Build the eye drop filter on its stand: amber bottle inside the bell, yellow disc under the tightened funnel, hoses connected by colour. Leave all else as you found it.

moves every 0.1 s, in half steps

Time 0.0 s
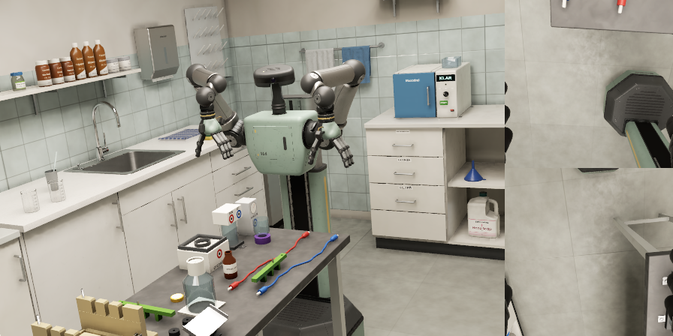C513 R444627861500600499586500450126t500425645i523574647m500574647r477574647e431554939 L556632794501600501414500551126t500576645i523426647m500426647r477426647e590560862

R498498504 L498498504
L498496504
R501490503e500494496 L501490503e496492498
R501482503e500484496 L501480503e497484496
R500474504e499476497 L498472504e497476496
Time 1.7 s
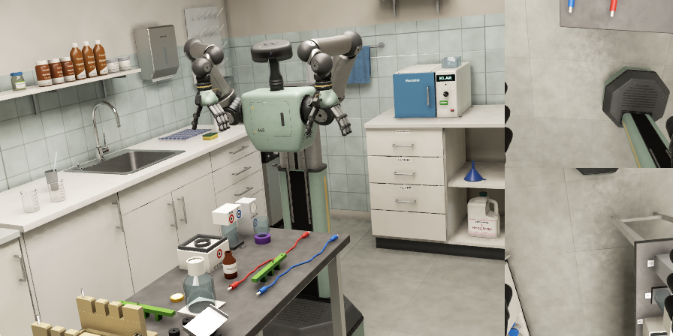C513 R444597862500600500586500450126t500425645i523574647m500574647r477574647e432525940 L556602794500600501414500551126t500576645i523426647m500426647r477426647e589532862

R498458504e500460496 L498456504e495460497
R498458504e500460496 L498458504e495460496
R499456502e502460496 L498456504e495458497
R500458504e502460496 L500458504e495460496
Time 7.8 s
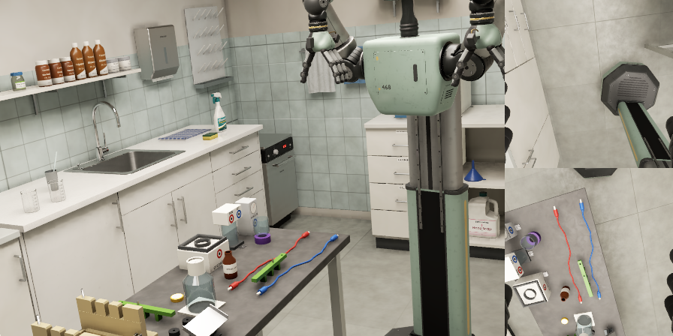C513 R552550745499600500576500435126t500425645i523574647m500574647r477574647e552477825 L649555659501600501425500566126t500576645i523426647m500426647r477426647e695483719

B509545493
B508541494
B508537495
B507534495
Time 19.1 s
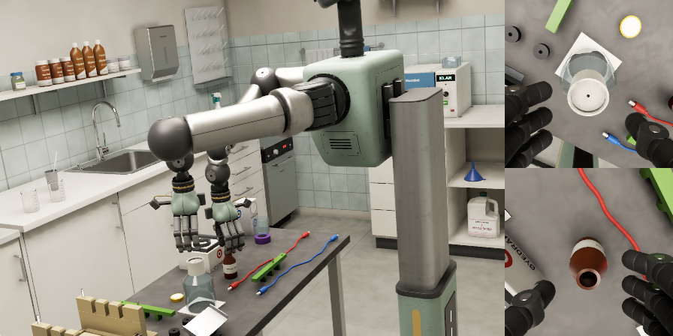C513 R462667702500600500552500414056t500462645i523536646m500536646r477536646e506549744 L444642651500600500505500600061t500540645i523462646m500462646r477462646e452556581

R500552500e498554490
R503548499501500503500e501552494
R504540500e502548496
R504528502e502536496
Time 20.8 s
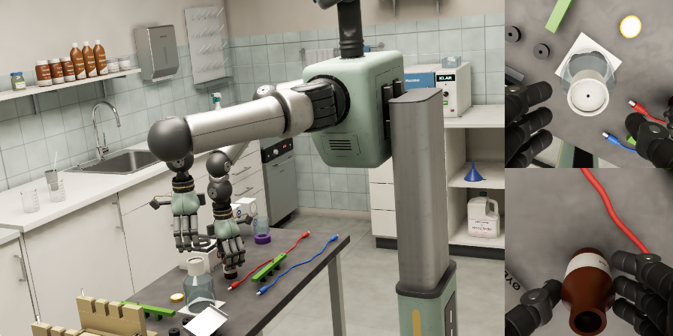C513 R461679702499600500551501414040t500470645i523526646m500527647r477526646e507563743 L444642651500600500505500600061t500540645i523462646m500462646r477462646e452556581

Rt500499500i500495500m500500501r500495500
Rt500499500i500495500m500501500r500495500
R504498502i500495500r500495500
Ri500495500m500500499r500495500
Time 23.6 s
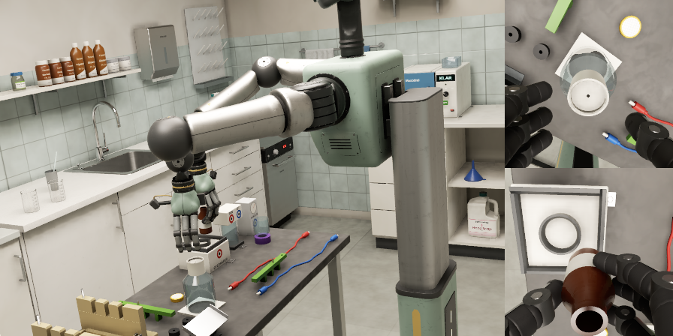C513 R443648726500600500593500463036t500472644i523513647m500525646r477510646e508541747 L444642651500600500505500600061t500540645i523462646m500462646r477462646e452555581

R465520550500474500500e487550480
R478522532500480500500e489544477
R489516517501486503500
R501510507
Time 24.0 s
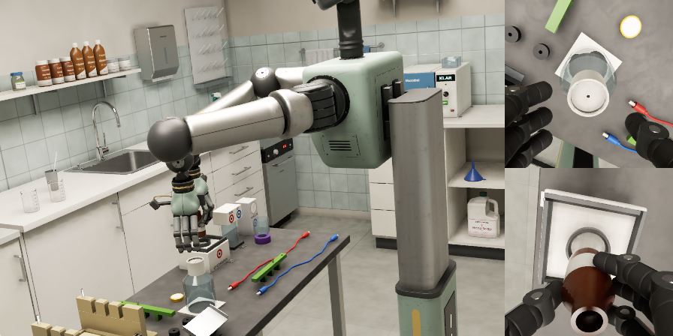C513 R438652732500600500597500476036t500472644i523513647m500525646r477510646e507549745 L444642651500600500505500600061t500540645i523462646m500462646r477462646e452556581

hold
hold
hold
hold
hold
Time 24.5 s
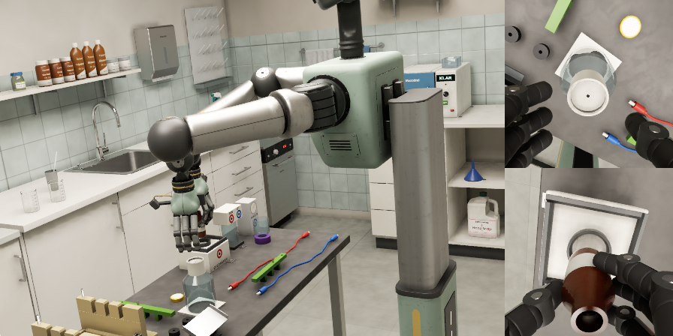C513 R438653732500600500597500476036t500472644i523513647m500525646r477510646e507549745 L444642651500600500505500600061t500540645i523462646m500462646r477462646e452556581

hold
R505500498
hold
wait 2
R507506508 L504510500e497494505
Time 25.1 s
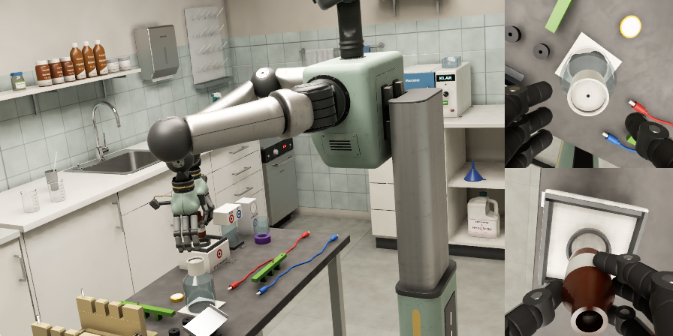C513 R438653732500600500597500476036t500472644i523513647m500525646r477510646e507549745 L444642651500600500505500600061t500540645i523462646m500462646r477462646e452556581

R512516512e501528503 L507524499e497494505
R512524512e500534500 L508540502e494498508
R510526507501500498500e496528489 L505550503501500503500e496498513
R505520503 L504548500e495504511
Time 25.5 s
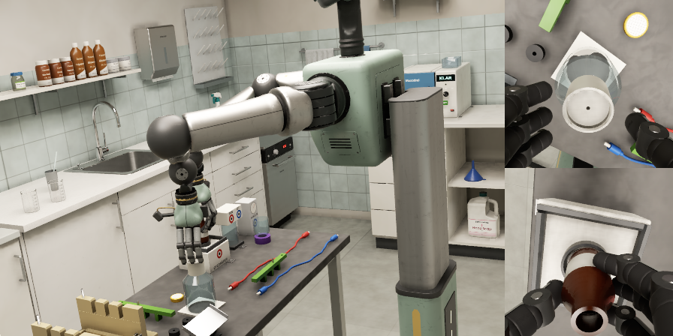C513 R440659734501600500597499476036t500472644i523513647m500525646r477510646e507554745 L445652651500600500505500600061t500540645i523462646m500462646r477462646e452555583

R503510499 L503536499
R504508500 L503526499
R506510501 L504520500
R504504502 L504508502
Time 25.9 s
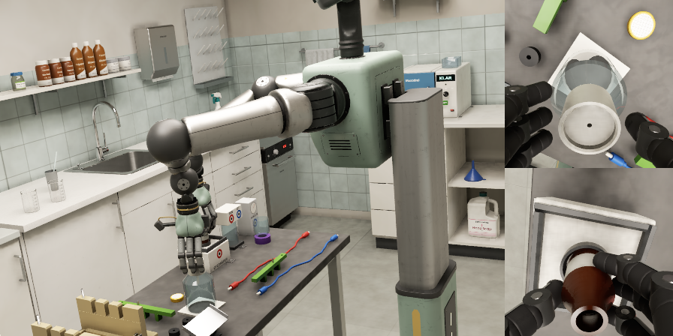C513 R439661734501600500597500476036t500472644i523513647m500525646r477510646e507556745 L445657651499600500505500600061t500540645i523462646m500462646r477462646e451557584

hold
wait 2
Rt500511497i500492497m500493498r500496499 Lt500498500i500502500m500502500r500502500
Rt500504499i500497499m500498499r500499499 Lt500495500i500505500m500505500r500505500
Rt500499500i500501500m500501500r500501500
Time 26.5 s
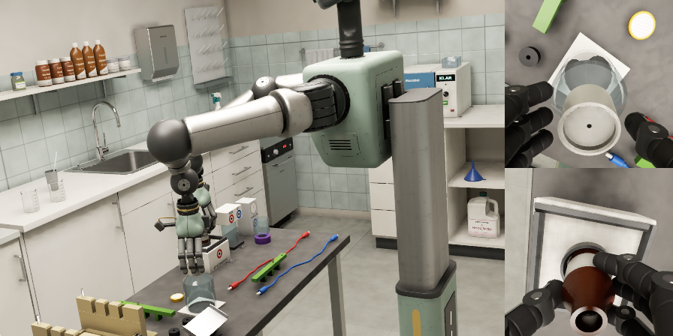C513 R439661733501600500597499476036t500472644i523513647m500525646r477511646e507556744 L445658651499600500505500600058t500539645i523463646m500463646r477463646e451557584

Lt500495500i500505500m500505500r500505500
Ri500501500m500501500r500501500 Lt500495500i500505500m500505500r500505500
Rt500499500i500501500m500501500r500501500 Lt500495500i500505500m500505500r500505500
Rt500497500i500503500m500503500r500504500 Lt500495500i500505500m500505500r500505500
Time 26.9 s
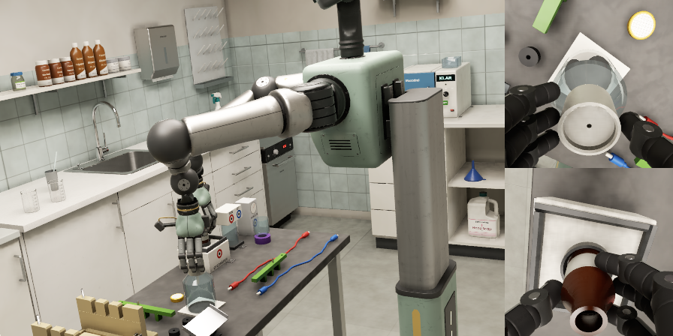C513 R439661733501600500597499476039t500470645i523514647m500527646r477512646e507556744 L445658651499600500505500600049t500534645i523468647m500468647r477468647e451557584

Rt500493500i500510500m500507500r500511500 Lt500495500i500505500m500505500r500505500
Rt500489500i500519499m500510500r500520500 Lt500501500i500505500m500499500r500505500
Rt500488500i500523499m500512500r500525500 Lt500501500i500505500r500505500
Rt500487500i500519499m500512500r500521500 Li500505500r500505500
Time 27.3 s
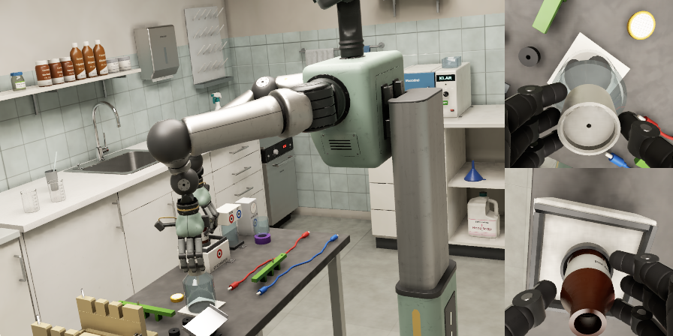C513 R439661734501600500597499476057t500462645i523530646m500536646r477528646e507556744 L445657651499600500505500600047t500533645i523474647m500469647r477474647e451557584

Rt500488500i500515500m500512500r500516500 Li500505500m500501500r500505500
Rm500508500 Li500505500m500501500r500505500
Rt500496500m500503500 Li500505500r500505500
Rt500499500 Li500505500r500505500
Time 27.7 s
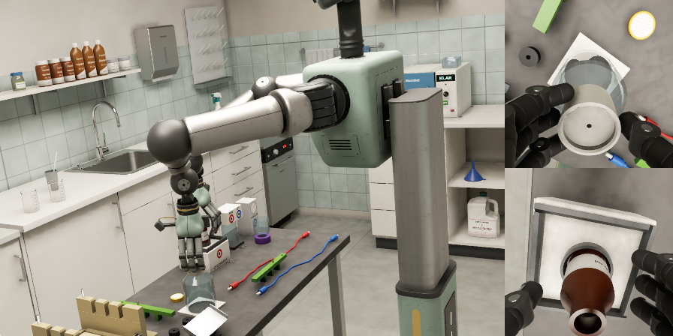C513 R439661734501600500597499476078t500451645i523544646m500546646r477543646e507556744 L445657651499600500505500600047t500533645i523480647m500469647r477479647e451557583

Rt500501500m500498500 Li500505500r500502500
Rt500502500 Li500505500r500499500
Rt500503500m500498500 Lt500499500i500501500r500501500
Lt500491498i500503498m500504499r500505498
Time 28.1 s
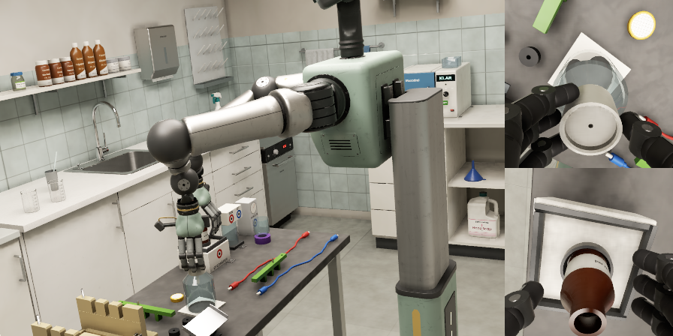C513 R439661734501600500597499476074t500453645i523544646m500545646r477544646e507556744 L445657651499600500505500600046t500534645i523483647m500469647r477481647e451557583

Lt500485497i500505498m500507499r500508498
R506496501 L502496501t500487497r500507498
R506482501 L502484501t500486497i500506498m500506499r500507498
R504464502 L505470504
R504446502 L503460521i500508498m500508499r500509498e490470522
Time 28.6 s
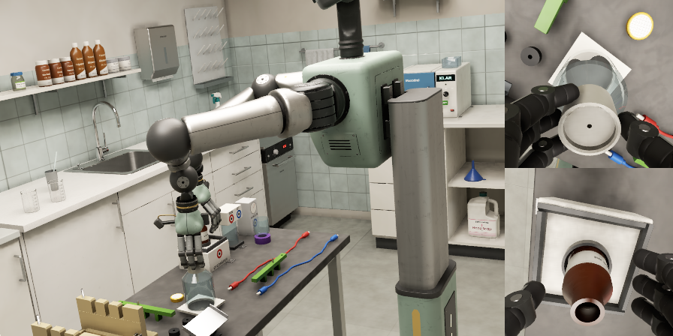C513 R439658734501600500597500476073t500454645i523544646m500544646r477544646e507553745 L445655651499600500504500600043t500531645i523483646m500470647r477481647e451556583

R507434503 L501454543
R517436511500494500500 L501448567498498499500t500484496m500509498r500510497e477444571
R531446524498486499500 L501446585t500482495i500509497m500510498r500511497e477430593
R553460541498478499500 L499446595500496500500t500480494i500510496m500511497r500512496e484442597
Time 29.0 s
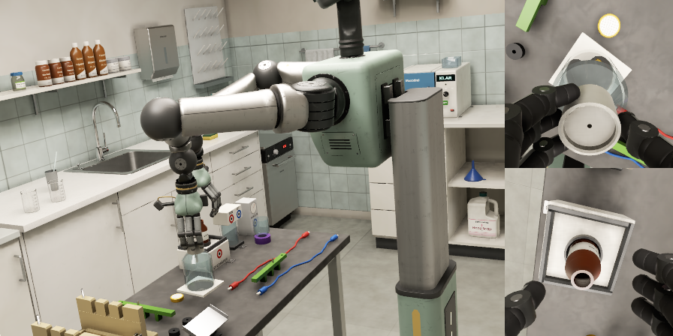C513 R442645736500600500598500481073t500454645i523544646m500544646r477544646e510543752 L444645664500600500504500600043t500531645i523484647m500471647r477482647e447544597

R571470555500472500500 L499448598e491450596
R580478561499468502500 L499448595500498500500e497458594
R583488562498468499500 L499450593500498500500i500509497r500511496e502466592
R581496562498470499500 L501452594502496501500e510460594
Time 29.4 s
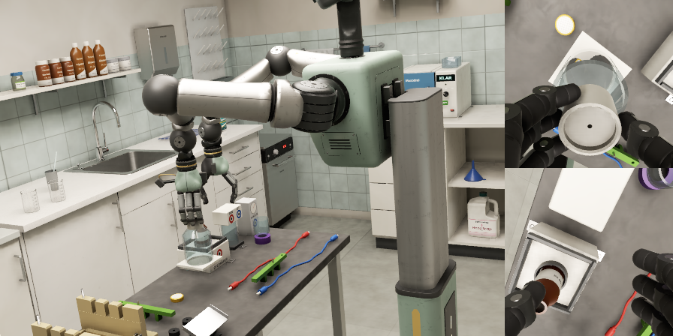C513 R458640749500600500600500504073t500454645i523544646m500544646r477544646e522534770 L443634685500600499501501600042t500531645i523484646m500471647r477482647e446535617

R580500561500470500500 L499454595502496501500e516460595
R580508561500468500500e558496559 L497456594
R580516561498468499500e562514561 L497456594500498500500
R576526559498470499500e560520556 L499458595500496500500e533480598
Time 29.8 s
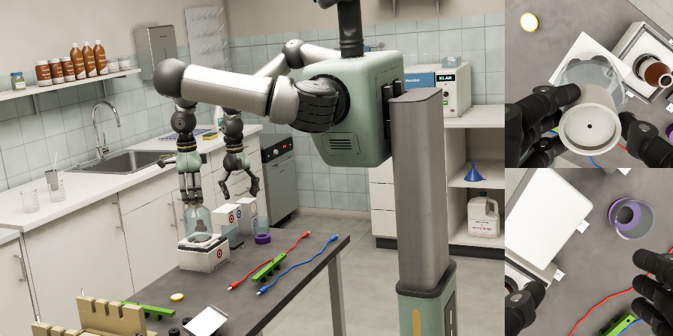C513 R473641761500600500597500525073t500454645i523544646m500544646r477544646e536532785 L442626704500600500499500600042t500531645i523484646m500471647r477482647e451528637

R571538555500470500500e556534549 L499460598e542476602
R558548541500472500500e541540535 L498464592502498501500e545486600
R542552529500476500500e523544522 L498470583502496501500
R523542513500484500500e513544515 L498482564
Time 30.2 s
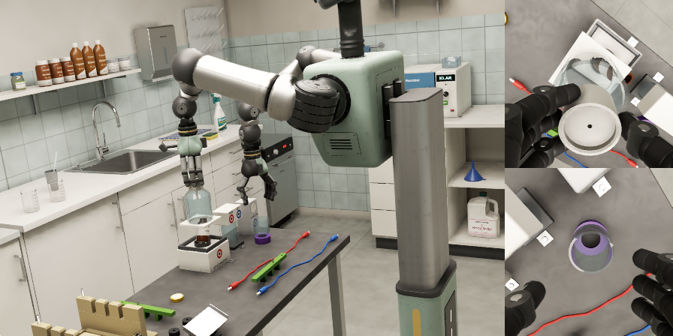C513 R487652773500600499588501547073t500454645i523544646m500544646r477544646e547540794 L441617727500600499496501600042t500531645i523484646m500471647r477482647e460524657

R508528502500490500500 L497496543
R502516496 L498520519
R500504496502498501500 L499542502
L501558494
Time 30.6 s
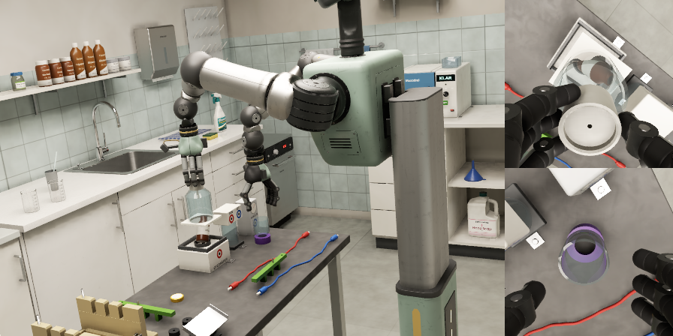C513 R488657774500600499586500551073t500454645i523544646m500544646r477544646e547544795 L440620734500600500496500600042t500531645i523484646m500471647r477482647e463528665

L503562495
L503552495
L501536494
L502532492498500499500e501534512
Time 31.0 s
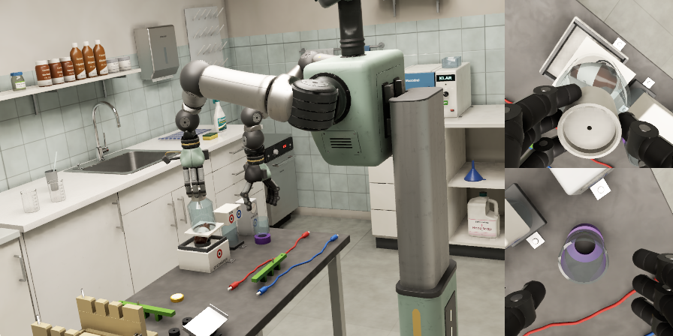C513 R489656773499600500586501551073t500454645i523544646m500544646r477544646e547544795 L441630735499600501496499600042t500531644i523485646m500472646r477482646e462533665

L500530491
hold
hold
hold
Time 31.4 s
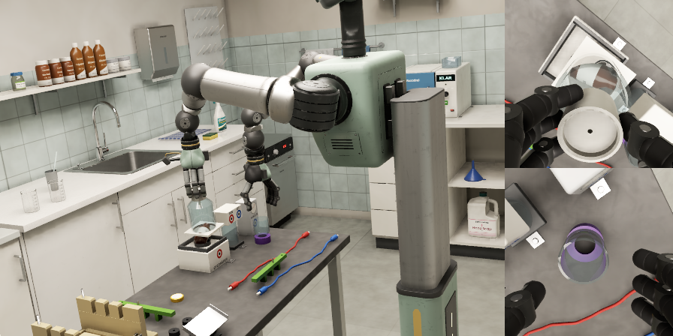C513 R488657773499600500586501551073t500454645i523544646m500544646r477544646e547544794 L440631735500600501495499600041t500531644i523486645m500472646r477482646e462535665

hold
R497498496
R495496496
hold
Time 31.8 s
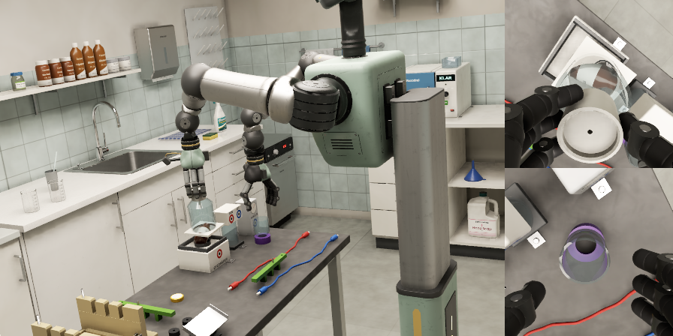C513 R488656773499600500586501551073t500454645i523544646m500544646r477544646e547544794 L441631735500600501495499600041t500531644i523486645m500472646r477482646e462535665

R497498496
hold
hold
L502516492
L502508492
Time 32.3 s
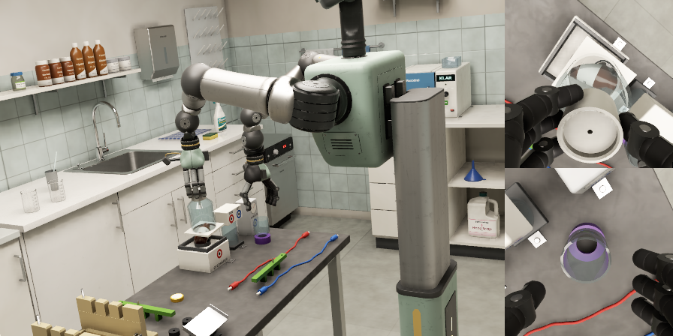C513 R488656773499600500586501551073t500454645i523544646m500544646r477544646e547544794 L441631735500600501495499600041t500531644i523486645m500472646r477482646e462535665

L501500494
L502492496
L502484496
L504474497
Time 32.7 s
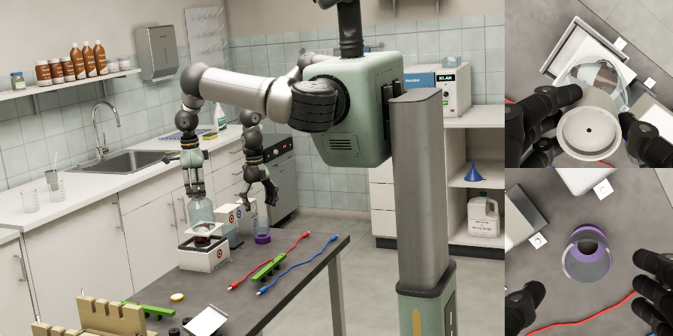C513 R487657773500600499586501551073t500454645i523544646m500544646r477544646e547544794 L440630735500600500496500600042t500531644i523486646m500471646r477482646e462534666

L504460495
L504450491
L499440475
L494438453e494448466
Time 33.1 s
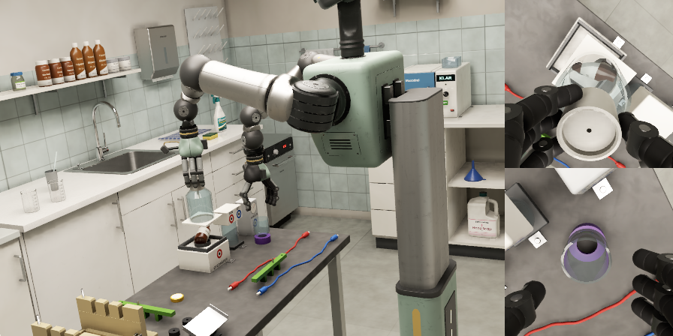C513 R488656773499600500586501551073t500454645i523544646m500544646r477544646e547544794 L440620733500600500496500600042t500531644i523486646m500471646r477481647e462528663

L487446425e483446439
L485462402e471462417
L482476391e467478407
L482484391e473484409
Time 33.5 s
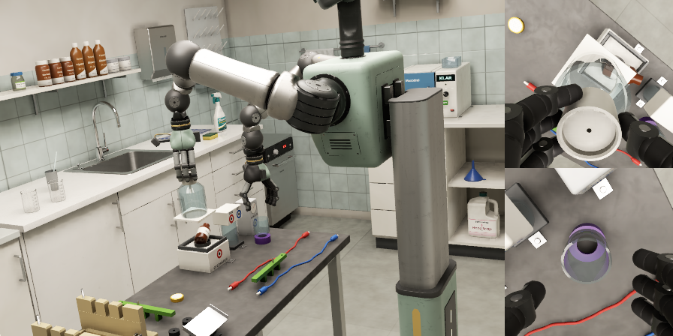C513 R488656773500600500586501551073t500454645i523544646m500544646r477544646e547544794 L437611714500600500496500600042t500531644i523486646m500471646r477481647e456518644

L482490391
L483494392
L484498395
L484498395
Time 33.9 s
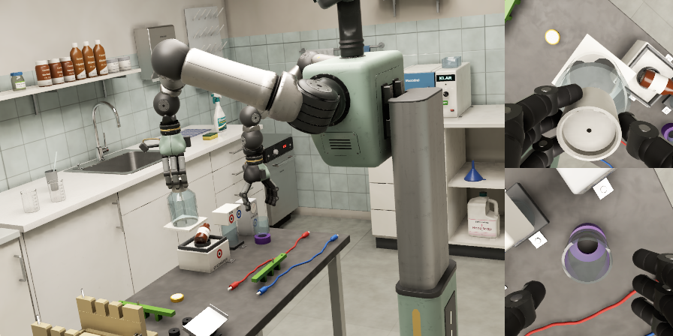C513 R488656773500600500586501551073t500454645i523544646m500544646r477544646e547544794 L432610691500600500496500600042t500531644i523486646m500471646r477481647e452516622

L487498403
L489500417
L492500438e504500460
L497500461
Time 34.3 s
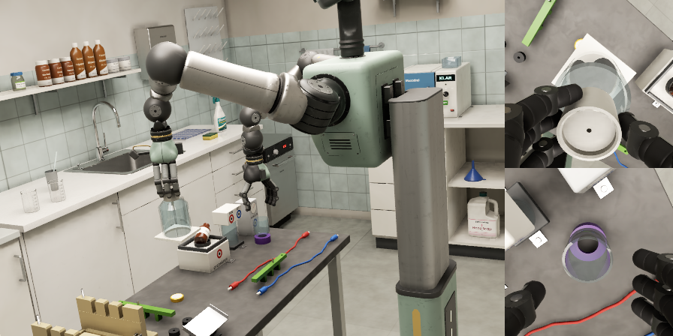C513 R487656772500600500586500551073t500454645i523544646m500544646r477544646e547544794 L430611673500600500496500600042t500531644i523486646m500471646r477481647e453517605

L500498482
hold
L502496501497500501500
hold
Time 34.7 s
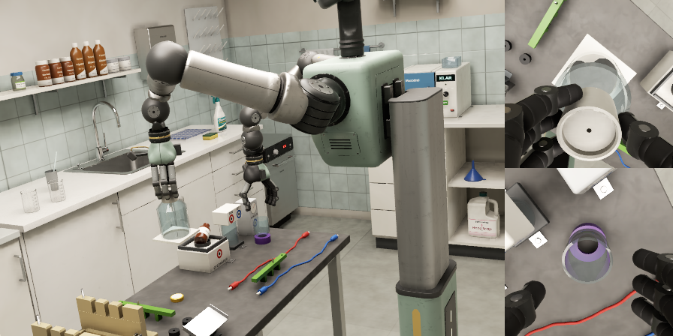C513 R487656773500600500586501551073t500454645i523544646m500544646r477544646e547544794 L429611671500600500496500600042t500531644i523486646m500471646r477481647e453517604

hold
L505498498
hold
Rt500499501i500503501m500501501r500503501
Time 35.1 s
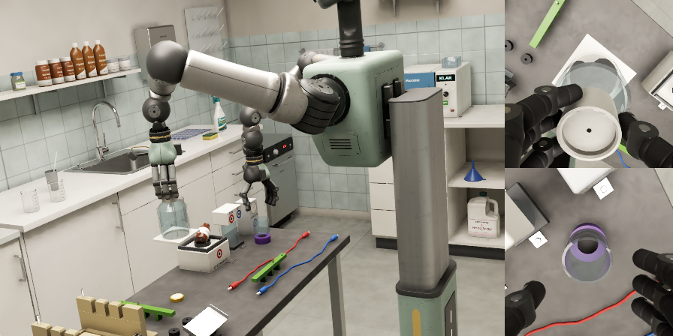C513 R488656773500600500586501551073t500454645i523544646m500544646r477544646e547544794 L429611671500600499496501600042t500531644i523486646m500471646r477481647e453516604

Rt500491503i500513500m500508502r500515501
Rt500484503i500538495m500519502r500540495
Rt500476501i500545490m500525500r500548487
Rt500478498i500540486m500522498r500538486
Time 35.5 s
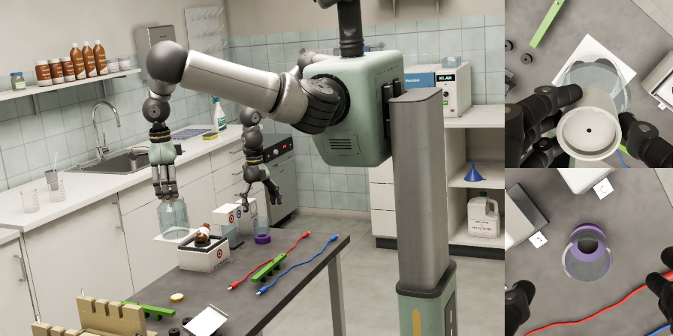C513 R487656773500600500586501551103t500440648i523575645m500561649r477577644e547544794 L429611671500600499496501600042t500531644i523486646m500471646r477481647e453516604

Ri500525487r500521489
Rt500491498i500514490r500510494 Lt500481495i500508497r500513496
Ri500508494r500507495
Rr500505496
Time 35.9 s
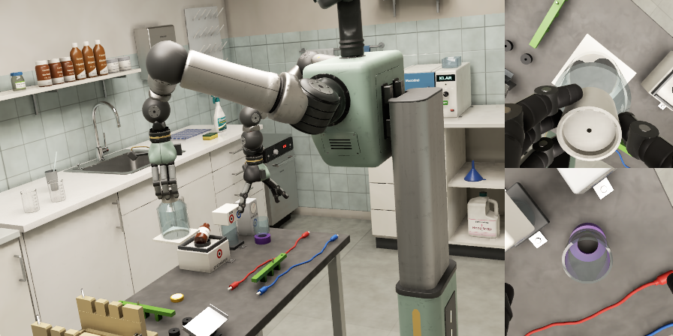C513 R488656773500600500586501551126t500425645i523601631m500574647r477600632e547544794 L429611671500600499496501600042t500531644i523486646m500471646r477482647e453516604

R503498490500502500500t500504500m500496500
R502498477498506499500t500508500m500493500
R502494454498514499500t500511500m500490500
R498490430497520496500t500510499m500490500
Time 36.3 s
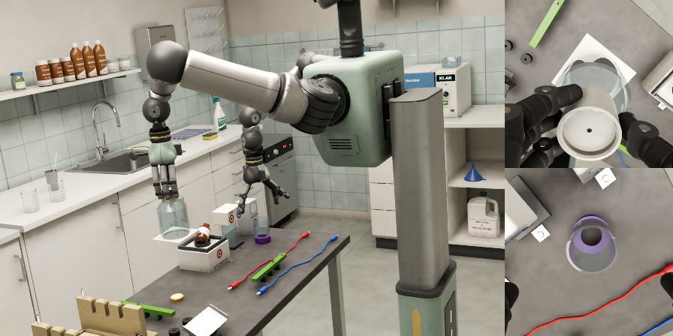C513 R488656769500600499588501548121t500430646i523603629m500568647r477602629e546544794 L429611671500600499496501600042t500531644i523486646m500471646r477482647e453516604

R491486413495524496500t500509499m500489500
R483484407495528497500t500507499m500489500
R473482409495528497500t500506500m500489500
R462478413494528499500t500506500m500489500
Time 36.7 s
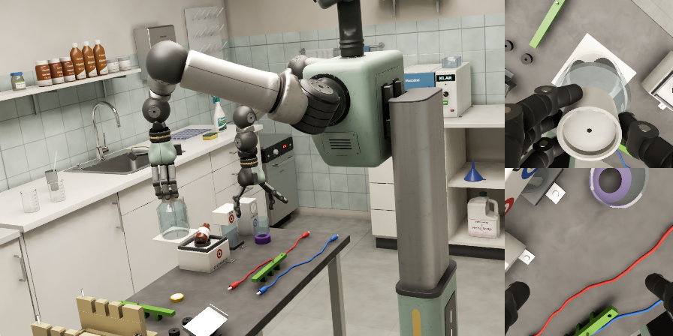C513 R484653751502600495595500531098t500440645i523603629m500555647r477602629e537546788 L429611671500600499496501600042t500531644i523486646m500471646r477482647e453516604

R448476424494528499500t500507500m500489500e447498454
R435476433494528499500t500508500m500489500e445500449
R422478451494528499500t500508500m500489500
R414482472494528499500t500509500m500488500
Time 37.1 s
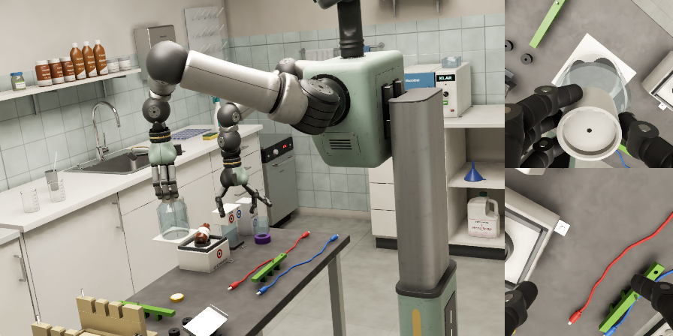C513 R471649734501600490600500510079t500447645i523603629m500543647r477602629e526547778 L429611671500600499496501600042t500531644i523486646m500471646r477482647e453517604

R411490499493528501500t500509500m500488500
R414500525495528502500t500509500m500488500
R425506544495526502500t500509500m500495500 L504496502
R444510551495522502500t500509500m500495500
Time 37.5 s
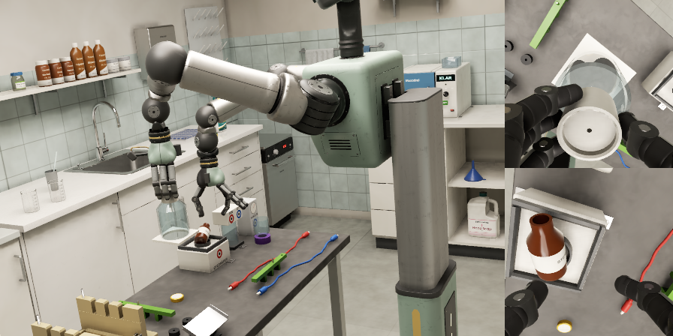C513 R450648737499599485599499486054t500457645i523603629m500529647r477602629e518550768 L429611670500600499496501600042t500531644i523486646m500471646r477482647e453517604

R461512548496518503500t500509500
R478510536499512502500t500511500
R490506520499508502500t500504499m500498499
R498500508t500505499i500499501m500491498r500499501
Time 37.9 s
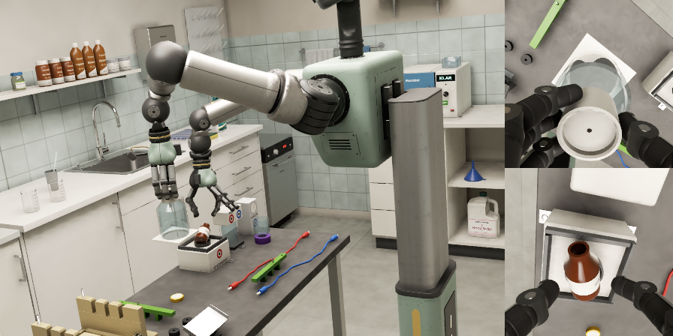C513 R443650745497598483597499476042t500467645i523603629m500526647r477602629e516553765 L429611671500600499496501600042t500531644i523486646m500471646r477482647e453517604

Ri500500499m500499500r500500499
Rt500505500m500501500
Rt500505499i500500499m500497499r500500499
Rt500511498i500499501m500486496r500499501
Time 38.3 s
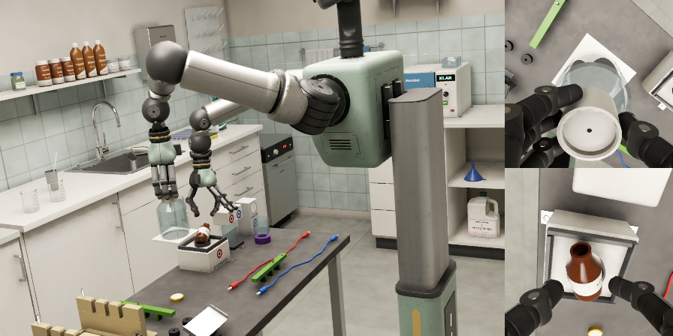C513 R443650745496598483597500476036t500470645i523599632m500524646r477599632e516553766 L429611670500600499496501600042t500531644i523486646m500471646r477482647e453517604

Rt500501500i500503497m500502500r500504497
R508498502t500500501i500503498r500503498
Ri500504496r500504496
Rm500505501
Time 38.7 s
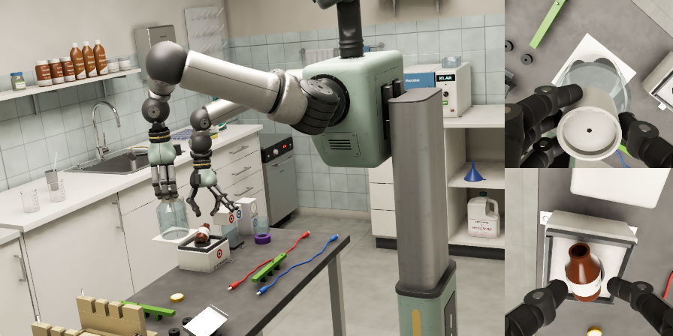C513 R443650745496598483597500476034t500473645i523600632m500524646r477601631e517553766 L429611670500600499496501600042t500531644i523486646m500471646r477482647e453517604

hold
hold
R501510507500498500500
R497526512
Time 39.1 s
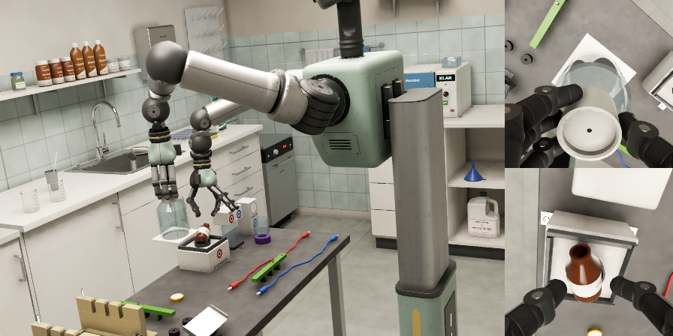C513 R443651746496598483597500476036t500472645i523602629m500526646r477602629e516554766 L429611670500600499496501600042t500531644i523486646m500471646r477482647e453517604

R498538508500498500500
R500544504502496501500
R503536504
R504524500
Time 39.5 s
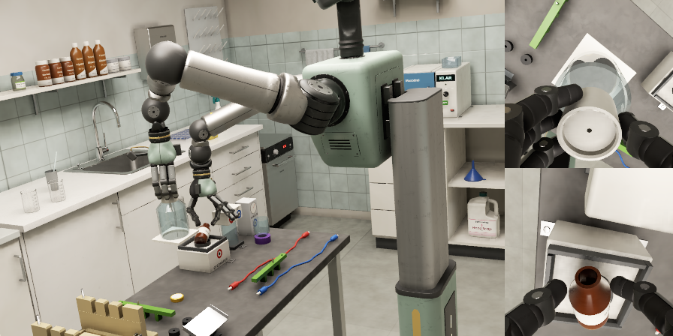C513 R442660747497599483598500478036t500472645i523602629m500526646r477602629e515559762 L429611671500600499496501600042t500531644i523486646m500471646r477482647e453517604

R506510501
hold
hold
hold
Rt500502500m500499501
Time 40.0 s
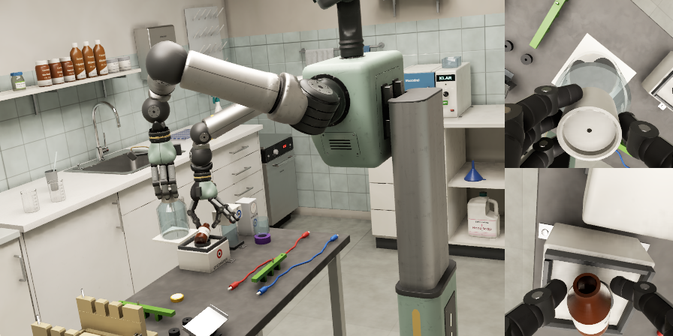C513 R442662747496599484598500478036t500472645i523602629m500526646r477602629e515560762 L429611671500600499496501600042t500531644i523486646m500471646r477482647e453517604

Rt500505500m500496501
Rt500505500m500495500
Rt500505500m500494500
Rt500505500m500494500
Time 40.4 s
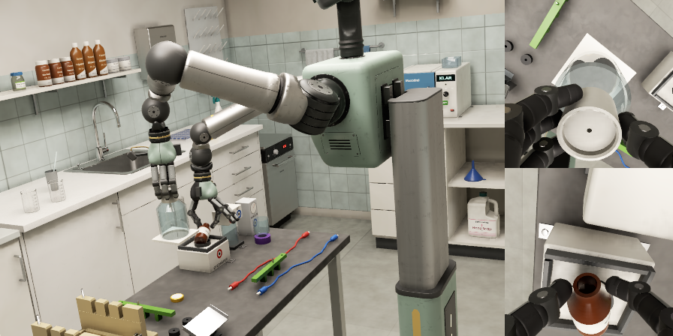C513 R442662747496599484598500478026t500477645i523602629m500521647r477602629e515560762 L429611670500600499496501600042t500531644i523486646m500471646r477482647e453517604

Rt500505500m500494500
Rt500505500m500494500
Rt500505500m500494500
Rt500503499i500499501m500495498r500499501
